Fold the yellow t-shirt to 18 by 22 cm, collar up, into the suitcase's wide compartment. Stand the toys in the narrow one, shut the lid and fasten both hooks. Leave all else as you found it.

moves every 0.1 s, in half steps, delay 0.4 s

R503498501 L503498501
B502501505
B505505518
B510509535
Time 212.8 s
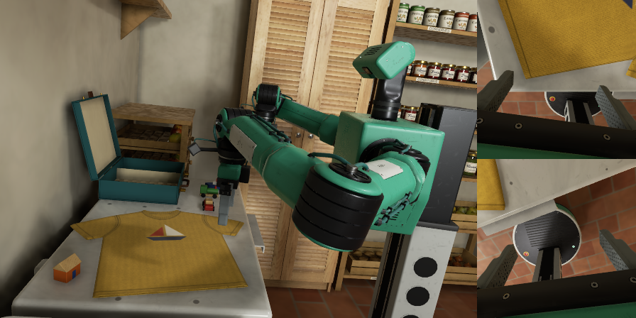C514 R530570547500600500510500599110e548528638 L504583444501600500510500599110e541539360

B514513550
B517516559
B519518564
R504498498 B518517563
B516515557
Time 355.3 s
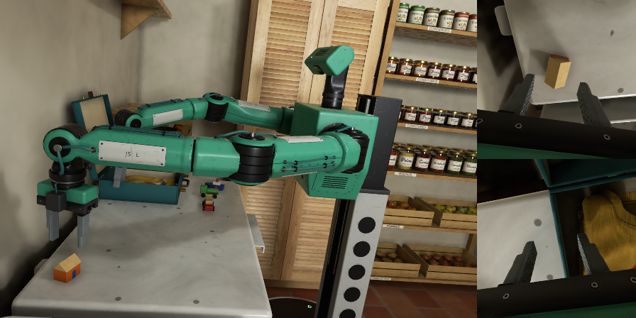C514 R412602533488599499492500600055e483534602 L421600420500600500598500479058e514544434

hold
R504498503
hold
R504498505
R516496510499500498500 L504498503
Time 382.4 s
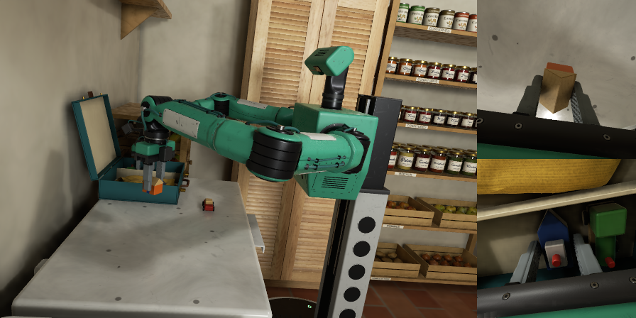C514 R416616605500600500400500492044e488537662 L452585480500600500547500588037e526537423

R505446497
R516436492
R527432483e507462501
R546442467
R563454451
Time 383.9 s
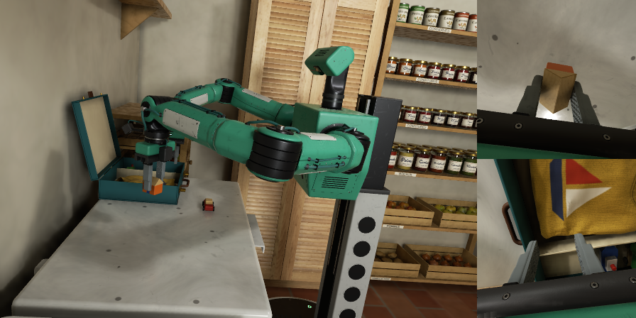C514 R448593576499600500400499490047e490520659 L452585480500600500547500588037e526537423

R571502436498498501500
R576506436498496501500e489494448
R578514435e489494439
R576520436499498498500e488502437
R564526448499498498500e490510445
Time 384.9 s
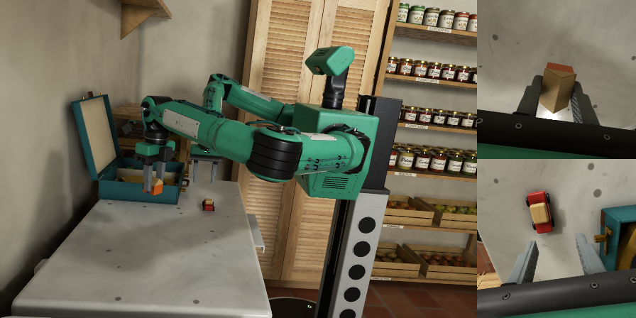C514 R485598543500600500401500486050e485516634 L452585479500600500547500588037e526537423

R504512500
hold
hold
R502508504
R504520505
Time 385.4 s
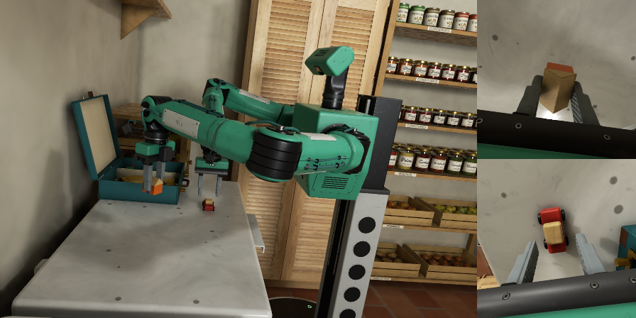C514 R489607539500600500401500485050e483521627 L452585480500600500547500588037e526537423

R504528503500502500500
R503530501e496518491
R503528501e497514493
R502524504e496514497
R502512504e498510496
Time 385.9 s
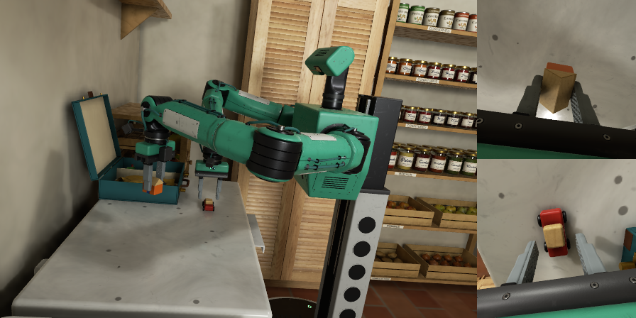C514 R489611539500600500401500486050e482524627 L452585480500600500547500588037e526537423

hold
hold
hold
hold
hold
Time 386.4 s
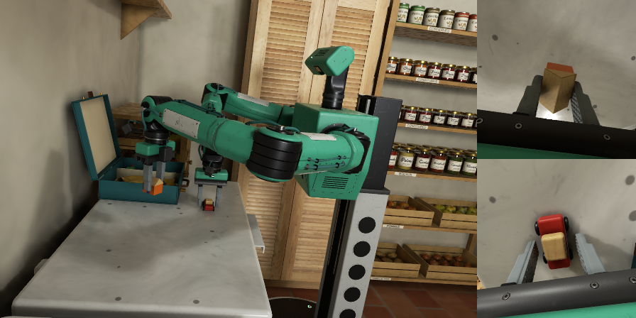C514 R489616539500600500401500486050e482526626 L452585479500600500547500588037e526537423

R501500502
hold
R502498504
hold
R501498502
R501498502500500500497
hold
R501498502498500501497
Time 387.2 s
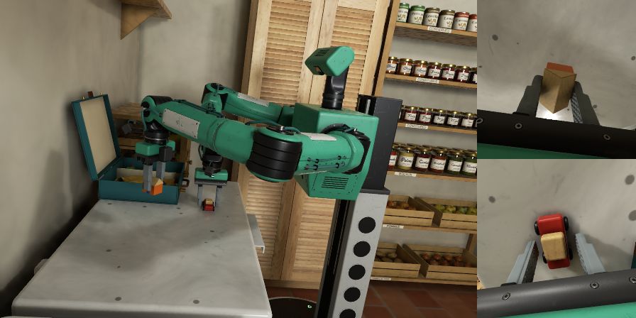C514 R489616540500600500401500486050e482526626 L452585479500600500547500588037e526537423

hold
R504500503500500500497
hold
R503498501500500500497
hold
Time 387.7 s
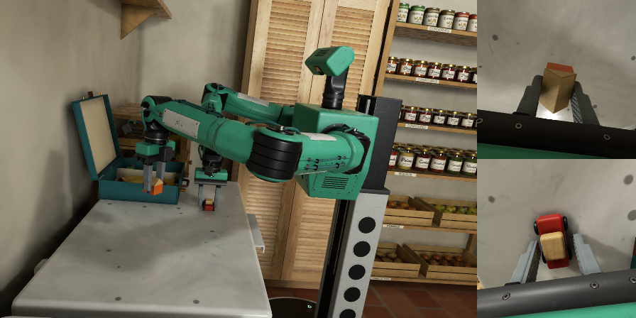C514 R489616540500600500401499486044e482526626 L452585479500600500547500588037e526537423

R501498502500500500497
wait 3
R503498501
R502496499500500500508
R502496499
R502498499
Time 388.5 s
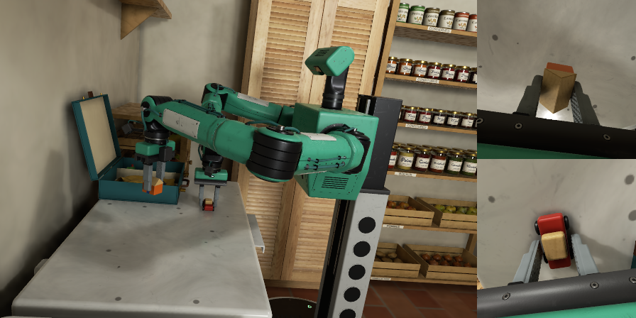C514 R489617540500600500401500486039e482526626 L452585479500600500547500588037e526537423

hold
R503498501
hold
hold
R501498502500500500497
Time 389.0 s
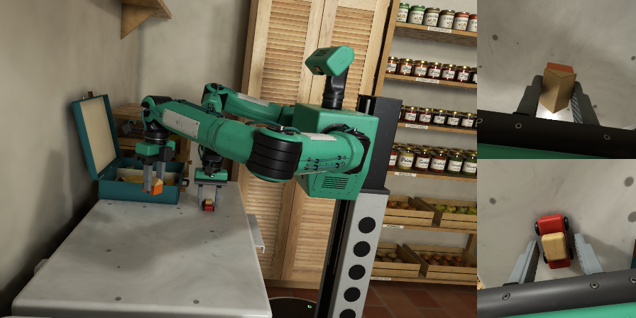C514 R489616539500600500401500486047e482526625 L452585479500600500547500588037e526537423

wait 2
R503498501500500500497
hold
R502498504498500501497
hold
R501498502500500500497
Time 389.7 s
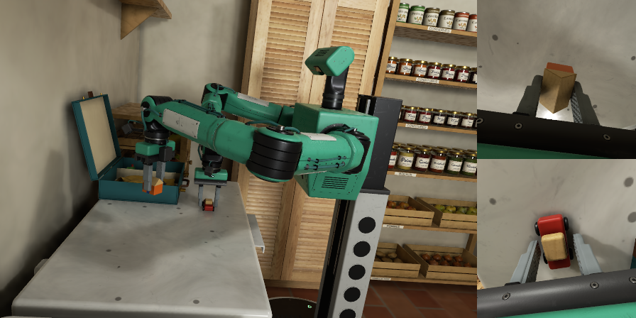C514 R489616539500600500401500486041e482526625 L452585479500600500547500588037e526537423

hold
R503498501500500500497
hold
R502498504500500500497
hold
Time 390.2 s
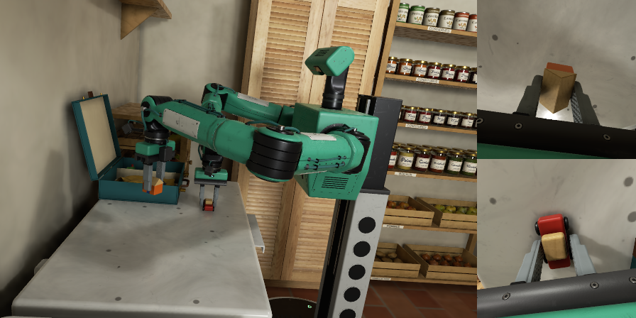C514 R489616539500600500401500486035e482526626 L452585480500600500547500588037e526537423

R501500502500500500497
hold
hold
R503500501500500500497
hold
hold
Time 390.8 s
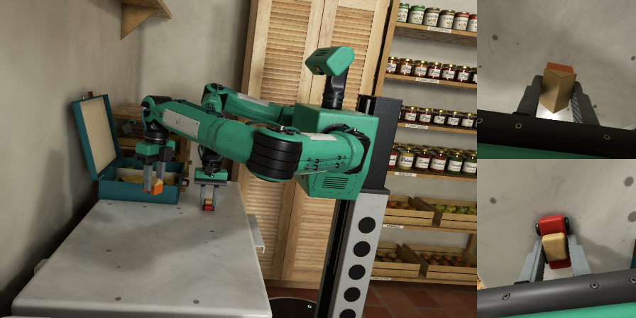C514 R489616539500600500401500486029e482527626 L452585480500600500547500588037e526537423

R503494501
R503488501
R501480502
R502472504
R502462504
R501458506e506476508
R499458507
R496458511
R488460521
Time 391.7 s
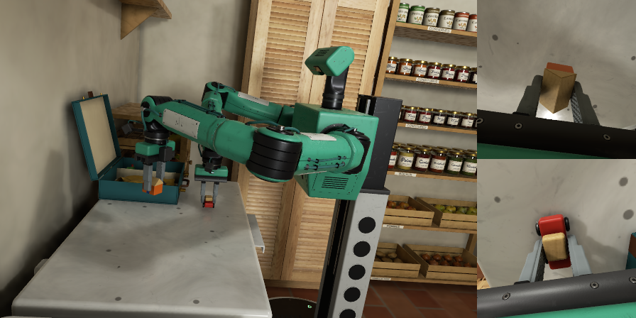C514 R489612539500600500401500486029e482525626 L452585479500600500547500588037e526537423

R477460535
R466462549
R457464560500502500500e511490561
R453472564e514490562
R450478568e515496559
